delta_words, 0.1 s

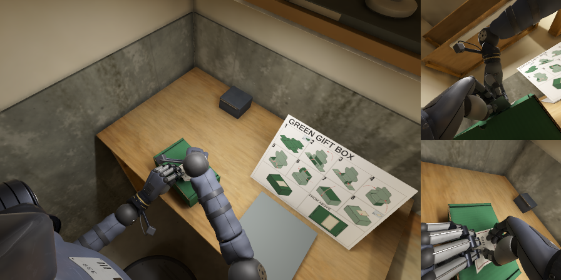R -50 770 395, -11 99 -7, 7 8 99, 18, tips 15 29 125, 21 61 124, 4 61 123, -13 63 121, -28 67 109. L -83 760 363, 70 34 62, -22 94 -27, 0, tips 15 -40 124, 20 -51 124, 4 -54 124, -12 -55 121, -27 -51 109. Base. Camera 1714, 3 83 56, 100 -3 0

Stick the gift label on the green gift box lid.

R down 14 near 4 tipnear 2 open 7i500507502m500506504r500504502l500500500 L left 1 up 2 tipaway 0t502489496i500506498m500502499r500500500l500500500 B500500500
